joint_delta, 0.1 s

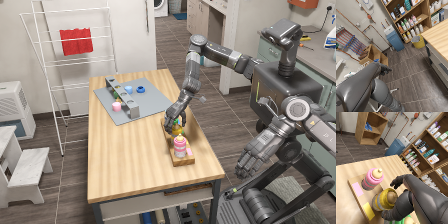R joints 113 41 -116 117 -116 51 -116, 472 -100 126, 0 0 -100, 91 42 0, 71, tips 15 3 124, 24 89 126, 6 89 125, -10 41 63, -21 40 56. L joints 96 88 -52 125 85 -99 48, 350 398 316, 0 0 -100, -97 -25 0, 96, tips 15 12 123, 21 -106 124, 4 -106 125, -13 -107 122, -28 -104 102. Torso joints 272. Base. Camera 738 960 950, -17 -81 -55, -98 22 -2

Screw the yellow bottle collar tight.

R501519490473587419304499t500500500i500500500m500500500r500500502l500500502 B500500500
